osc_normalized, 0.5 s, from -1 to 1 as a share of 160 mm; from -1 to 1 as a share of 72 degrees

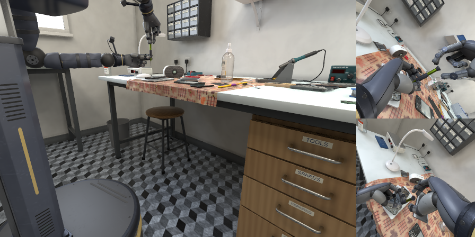R 538 -4 974, 12 3 -99, 93 35 12, 32, tips 15 23 124, 24 70 126, 6 70 125, -10 40 66, -21 39 59. L 537 8 893, 28 -96 0, -96 -28 0, 7, tips 15 -36 124, 24 -59 125, 7 -58 125, -10 -43 56, -22 -41 51. Base. Camera -283 -670 856, 82 49 -29, 52 -86 0

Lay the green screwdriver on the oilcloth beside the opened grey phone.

[-0.034, -0.574, 0.024, -0.017, 0.023, 0.144, 0.33, 0.000, 0.000, 0.000, 0.000, 0.000, 0.000, 0.000, 0.000, 0.000, 0.000, 0.000, 0.000, 0.000, 0.000, 0.000, 0.000, 0.000, 0.000, 0.000, 0.000, 0.000, 1.00, 0.000, 0.000, 0.000, 0.000, 0.000, 0.000, 0.000, 0.000, 0.000, 0.000, 0.000, 0.000, 0.000, 0.000, 0.000, 0.000, 0.000, 0.000]
